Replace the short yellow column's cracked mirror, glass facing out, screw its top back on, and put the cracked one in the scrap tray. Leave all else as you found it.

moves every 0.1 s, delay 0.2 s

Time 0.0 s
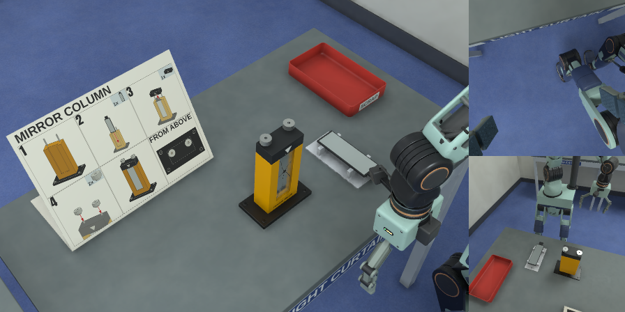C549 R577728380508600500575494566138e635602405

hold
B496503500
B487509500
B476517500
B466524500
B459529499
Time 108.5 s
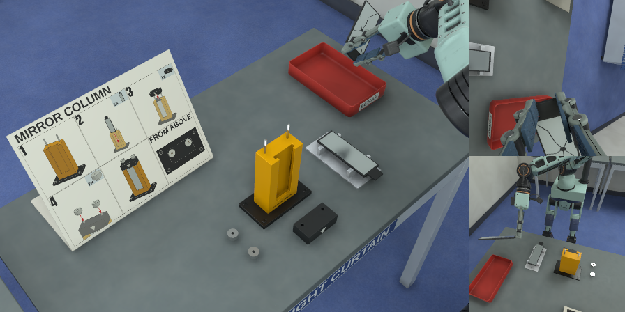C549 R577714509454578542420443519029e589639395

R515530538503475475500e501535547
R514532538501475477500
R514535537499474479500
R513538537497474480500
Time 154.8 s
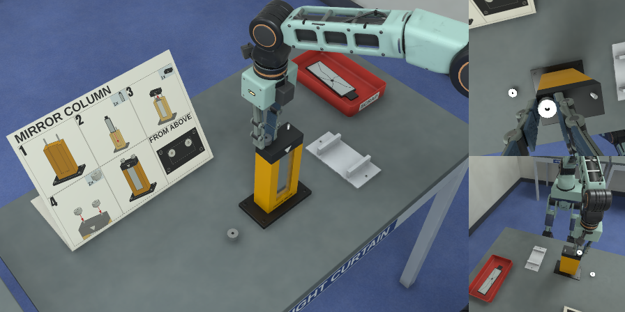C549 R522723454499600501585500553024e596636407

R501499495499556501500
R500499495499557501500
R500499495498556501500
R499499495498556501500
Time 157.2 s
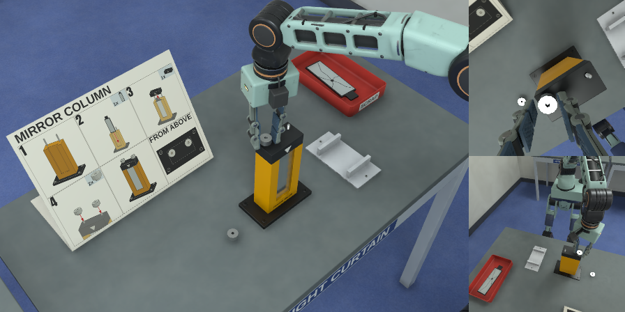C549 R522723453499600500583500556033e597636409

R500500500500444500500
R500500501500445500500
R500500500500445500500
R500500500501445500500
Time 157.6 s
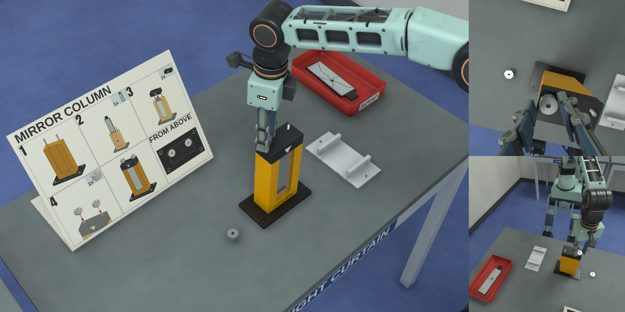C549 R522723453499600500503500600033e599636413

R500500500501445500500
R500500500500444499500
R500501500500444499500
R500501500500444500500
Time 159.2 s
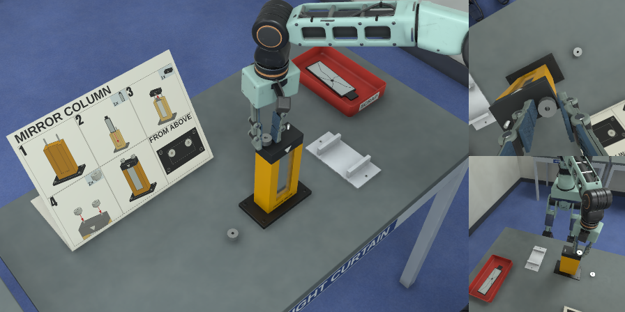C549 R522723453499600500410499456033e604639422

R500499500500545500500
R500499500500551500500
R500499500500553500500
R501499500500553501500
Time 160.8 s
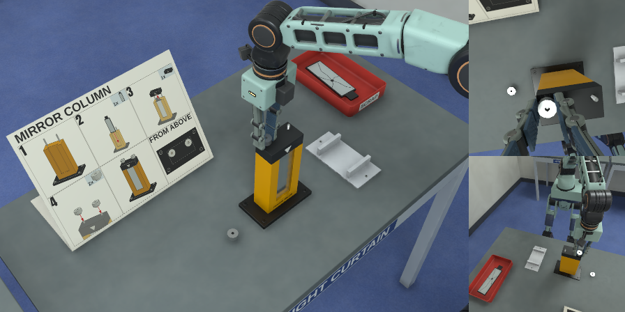C549 R522724454500600501581500559024e597636408

R501498495499552501500
R500498495499552501500
R500498495498552501500
R500498495499552501500
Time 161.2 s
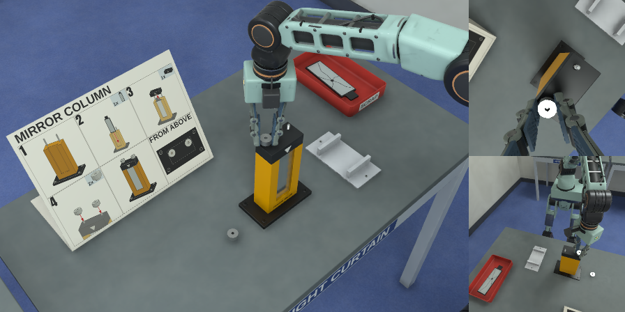C549 R522724454500600501599500484024e594637405

R499498495499552501500
R499498495499551501500
R499498495499552501500
R498498495499552501500
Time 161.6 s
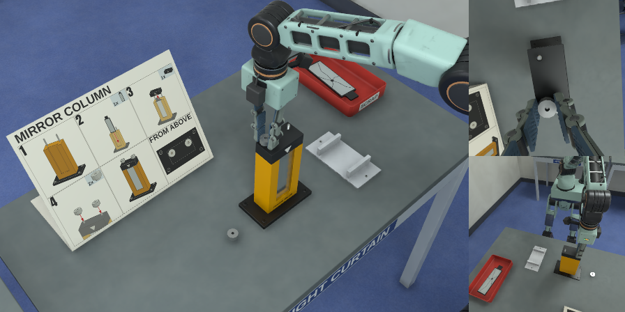C549 R522724454500600500559500419024e592637402

R500499499500496500500
hold
hold
hold
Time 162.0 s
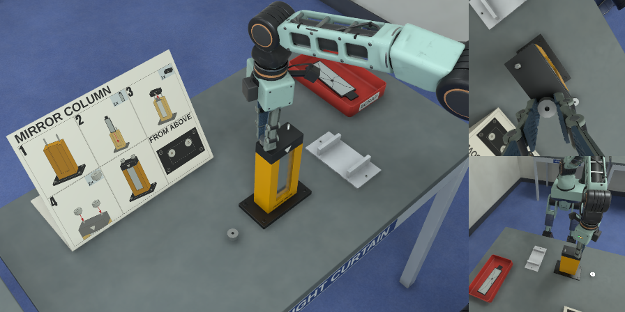C549 R522724454500600500545500411024e592637401

hold
R501499499500512500500
R501499499500524500500
R501499499500520500500
hold
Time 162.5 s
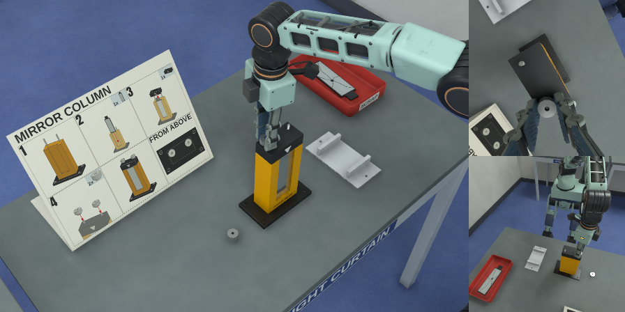C549 R522724454500600500530500405024e592638400

hold
hold
R500498500500509500500
R500498500500516500500
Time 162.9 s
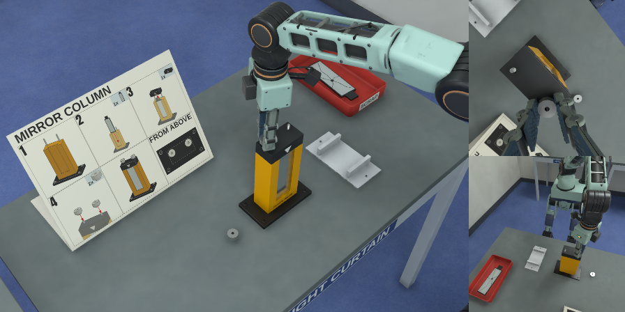C549 R522724454500600500523500403024e591638400

R500498500500512501500
hold
hold
hold
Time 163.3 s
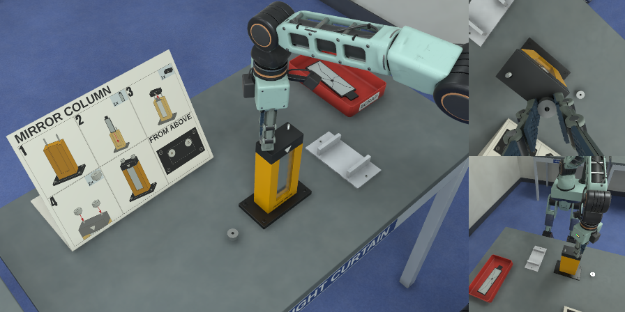C549 R522724454500600500509500400024e591638399

hold
R501497500
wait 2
R501496500500514500500
R501496500500526500500
R500496500500520500500
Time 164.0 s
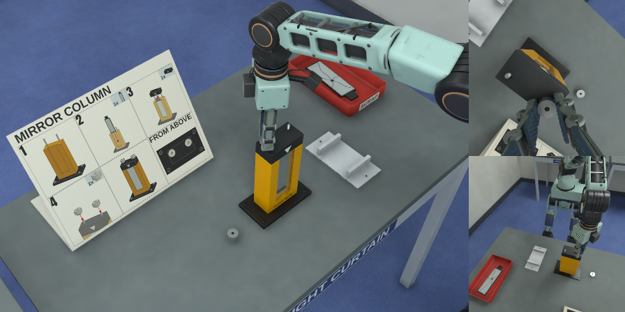C549 R522724454500600500507500400024e591638399

R500496500500509500500
hold
hold
R501499500500500500500
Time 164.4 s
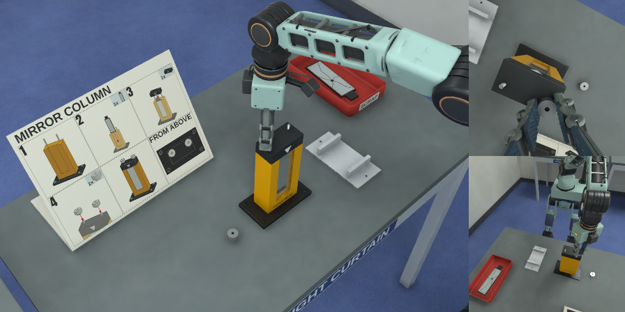C549 R523724453501600500485500401024e590639399

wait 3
R501499500500500500518
hold
hold
R500501499
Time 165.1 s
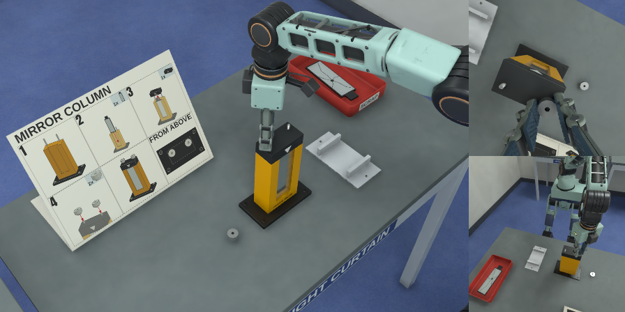C549 R523724454500600500484500401034e590639399

hold
hold
hold
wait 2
R500502500500501500500
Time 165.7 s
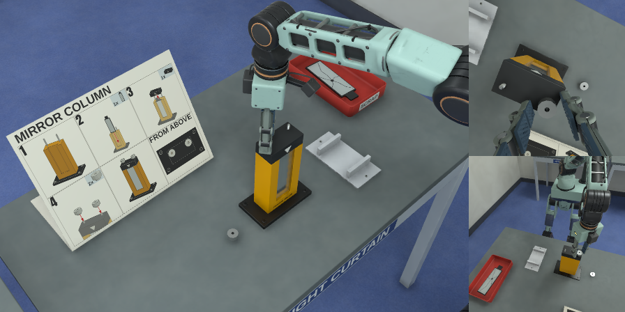C549 R523724453500600500484500401042e590639398

hold
hold
R500490500
R499479499500499500500
R496474495500490501500
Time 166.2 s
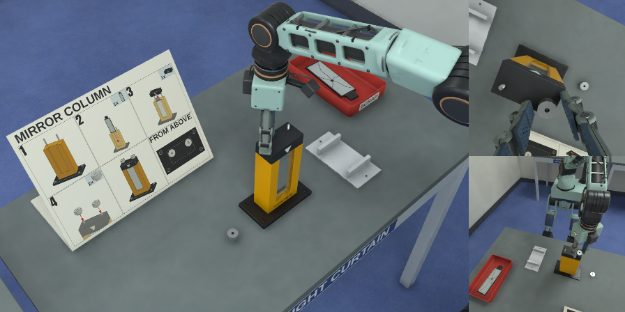C549 R523724453501600500484500401042e590638398

R492479489500479500503
R487488483500471500500
R485498481500467500503
R485502480500465500500
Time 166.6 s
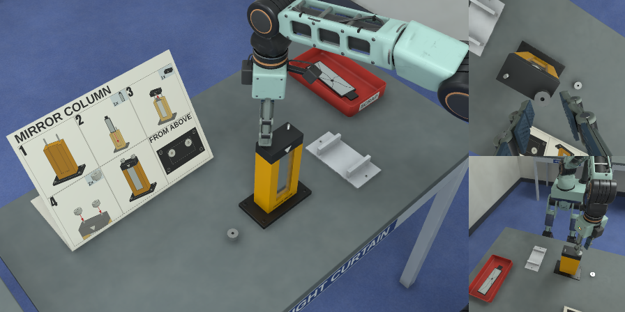C549 R520714450500600500505500400045e591637398

R485503480500465500500
R485502480500465500500
R485502480500465500500
R486504481500465500500
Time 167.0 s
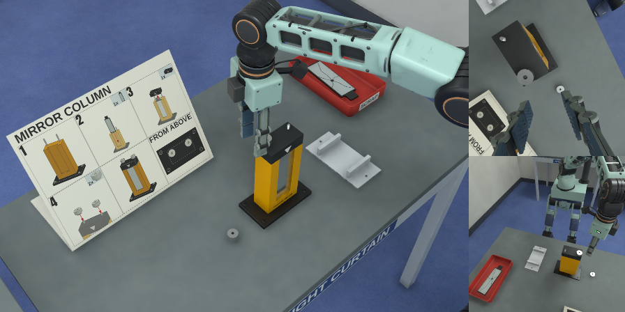C549 R513715441500600500554500416046e589639397

R487508482500465500503
R488514484500465500500
R490521488500465500500
R492531492500465500500
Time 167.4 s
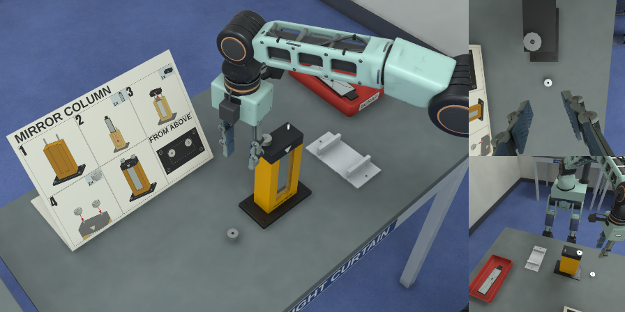C549 R507718434500600500589500455049e587642396

R495539494500464500500
R498545497500465500500
R499550499500466500497
R499553501500466500500
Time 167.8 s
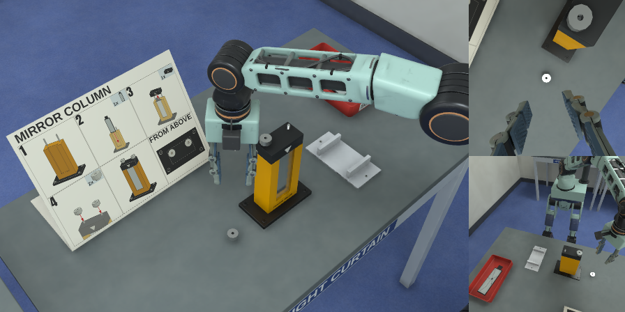C549 R505735430500600500599500513049e584647397

R499553501500466500497
R500552501500466500500
R500547500500469501500
R500537500500476501500
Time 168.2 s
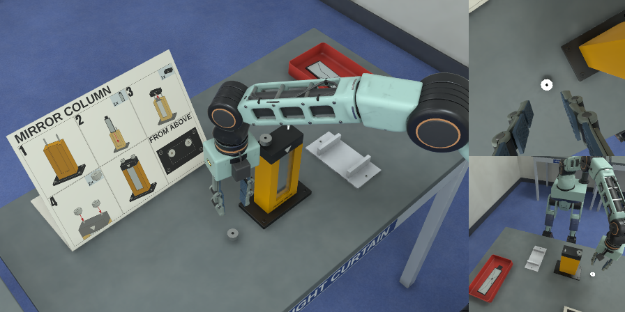C549 R504755430501600500583499555045e581656400

R499524500500484501500
R499511500501492500500
hold
hold
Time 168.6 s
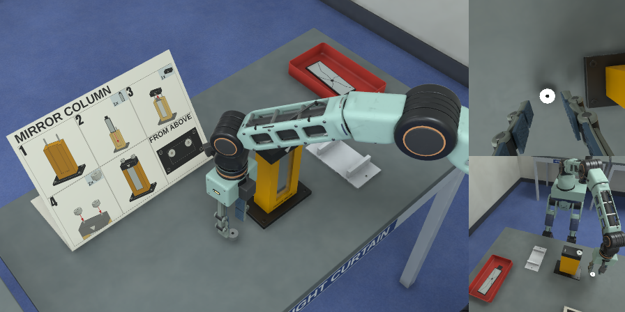C549 R505769430500600500562500579045e580662402

hold
R500510501
R500520501
R500523501
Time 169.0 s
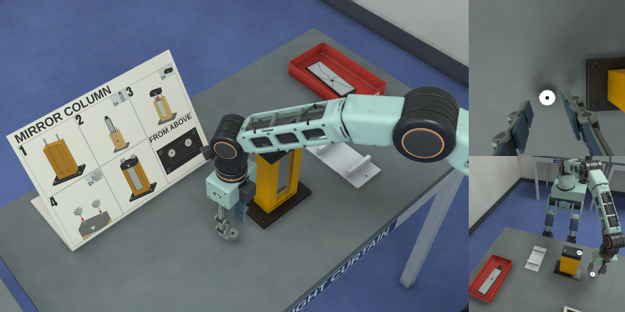C549 R505770430500600501561499579045e579662402

R500518500
R500510500
hold
hold
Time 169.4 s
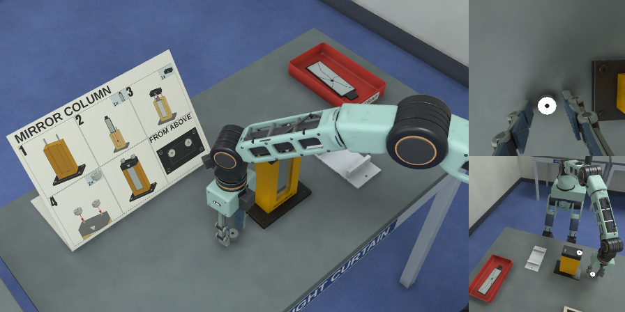C549 R505778430501600500561499579045e578667403

hold
R500500500500500500460
R500500500500500500460
R500500500500500500460
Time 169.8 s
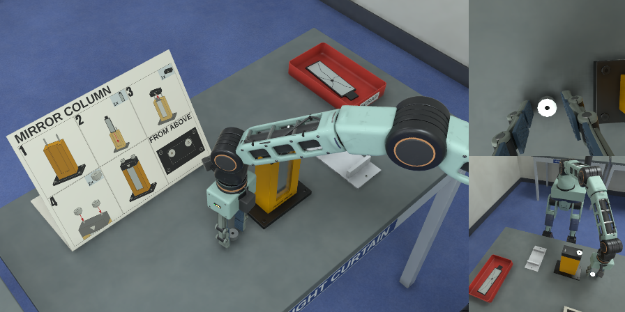C549 R505778430500600501561499579040e578667403

R500500500500500500465
hold
hold
hold
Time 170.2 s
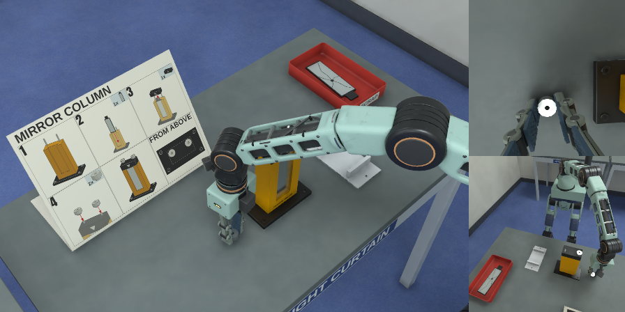C549 R505778430500600501561499579024e578667403

hold
R500490500500493500500
R500478500499485500500
R500464500499476500500
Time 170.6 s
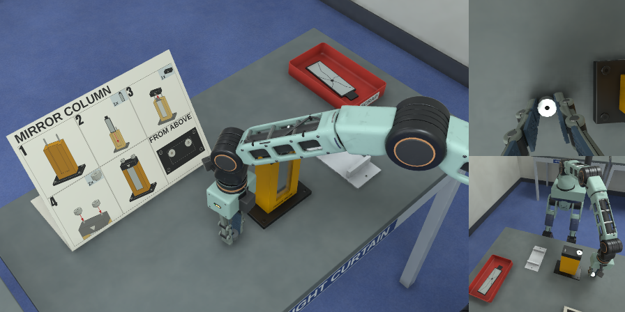C549 R505777430500600501558499581024e578666403

R501455500500469500500
R501449500500466500500
R501446500500464499500
R501447500500463499500
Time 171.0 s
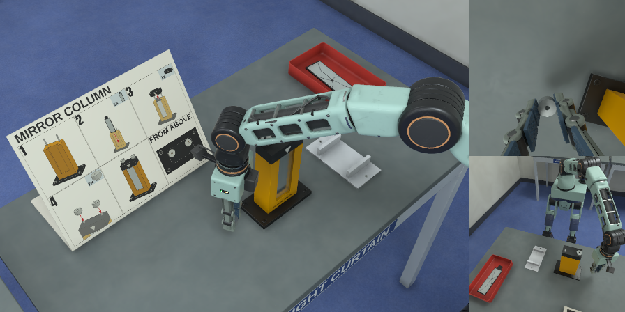C549 R505756430499600500512500599024e583655404

R501448499500464499500
R501447500500464499500
R502449502500464499500
R505454505500463499500
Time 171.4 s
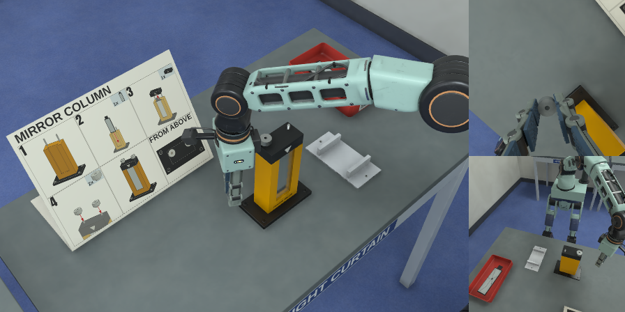C549 R505736430499600500465500594024e588647405

R509460510500463499500
R514469516500464499500
R519476522499464499500
R525485528499463499500
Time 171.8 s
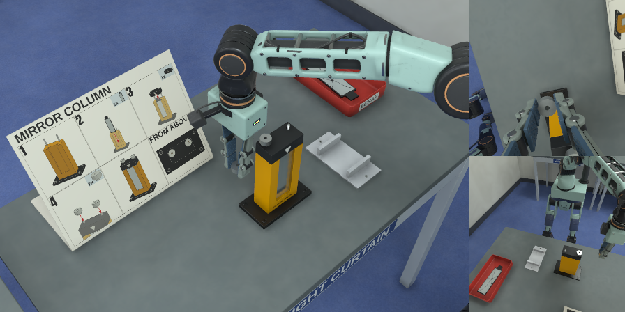C549 R508718434500600500421500561024e592641408

R529492534500463499500
R534499539500463499500
R535502541500464499500
R534503541500465500500
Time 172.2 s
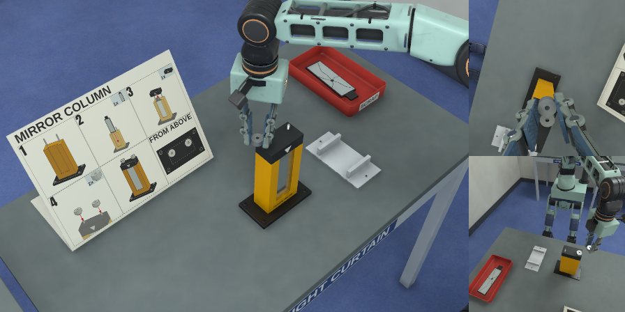C549 R521714448501600500401501511024e602636416

R531503536500468500500
R522509525500478499500
R511514513500488499500
R503511504
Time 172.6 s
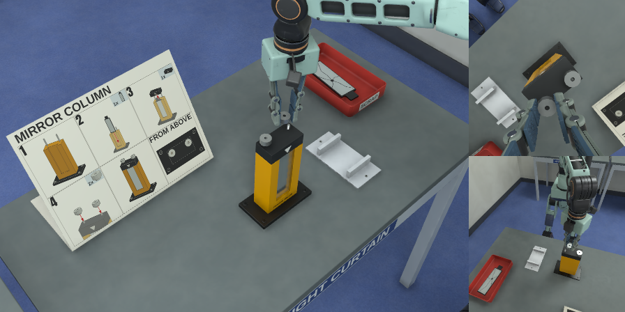C549 R534716463500600500406500467024e611634424

R501503501
hold
hold
hold
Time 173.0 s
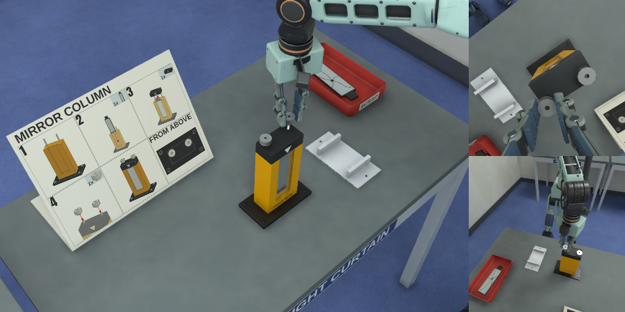C549 R535719464501600500407501463024e612634425

R500501499
R500502498500500501500
R500502499
R500502500
R500503500
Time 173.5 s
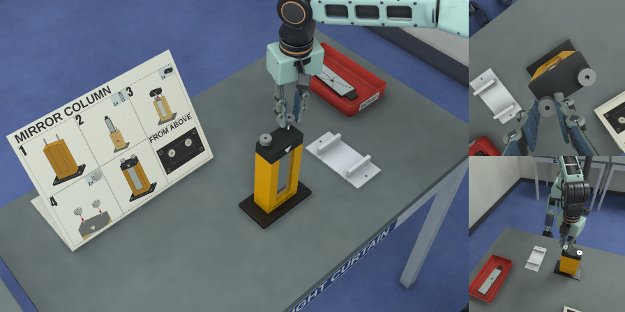C549 R535719464500600500407500463024e612634425

R500504500
R500504500
R500504500
R500505500
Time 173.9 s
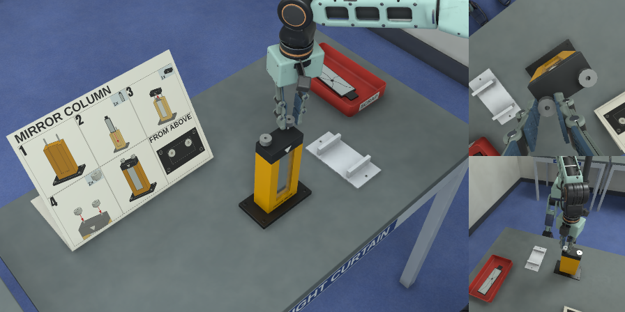C549 R535721464500600500407500463024e612634425

R500505500
hold
hold
hold
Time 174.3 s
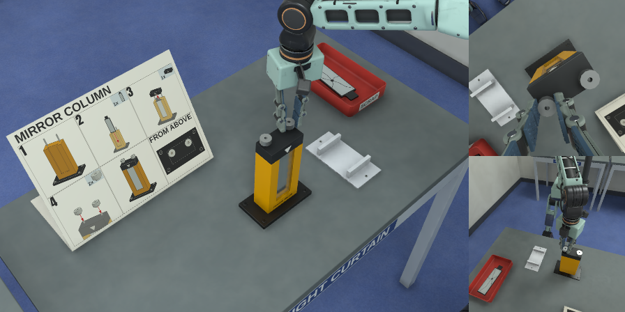C549 R535722464500600500407500463024e612634425

hold
R500501500500508500500
R500501500500518500500
R500501500500534500500
R500501500500548500500
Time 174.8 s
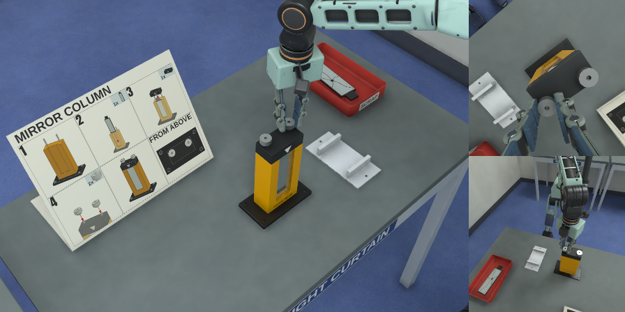C549 R535722464500600500402500481024e612634425

R500501500500554500500
R500501500500556500500
R500501500500556500500
R500501500500556500500
